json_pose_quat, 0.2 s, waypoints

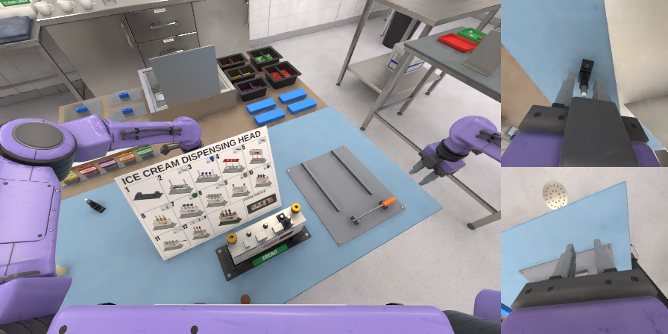R 508 -577 90, 0 0 -100, -96 -30 0, 36. L 574 195 32, 0 0 -100, -100 6 0, 38. Base. Head 0 55. Camera 123 0 693, 57 0 -82, 0 -100 0
{"right": {"position": [0.508, -0.577, 0.090], "rotation": [0.001, 0.805, -0.594, -0.001], "gripper": 0.036}, "left": {"position": [0.574, 0.195, 0.032], "rotation": [0.001, -0.686, 0.728, 0.001], "gripper": 0.038}, "base": [0.000, 0.000, 0.000], "head": [0.001, 0.958]}

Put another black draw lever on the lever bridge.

{"right": {"position": [0.508, -0.576, 0.091]}, "left": {"position": [0.574, 0.194, 0.027], "rotation": [0.000, -0.686, 0.727, 0.001]}, "head": [0.001, 0.955]}
